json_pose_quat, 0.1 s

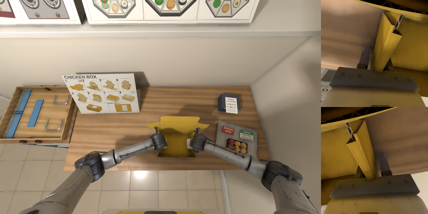R 285 -208 32, 0 -8 -100, -3 -100 8, 26. L 289 17 32, 0 6 -100, -2 -100 -6, 26. Base. Head 0 69. Camera 216 0 886, 36 0 -93, 0 -100 0
{"right": {"position": [0.285, -0.208, 0.032], "rotation": [0.039, 0.999, -0.014, 0.000], "gripper": 0.026}, "left": {"position": [0.289, 0.017, 0.032], "rotation": [0.030, -0.999, 0.010, 0.000], "gripper": 0.026}, "base": [0.000, 0.000, 0.000], "head": [0.001, 1.201]}

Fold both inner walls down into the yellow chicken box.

{"right": {"position": [0.285, -0.211, 0.019], "rotation": [0.049, 0.999, -0.014, 0.000]}, "left": {"position": [0.289, 0.019, 0.020], "rotation": [0.038, -0.999, 0.010, 0.000]}}
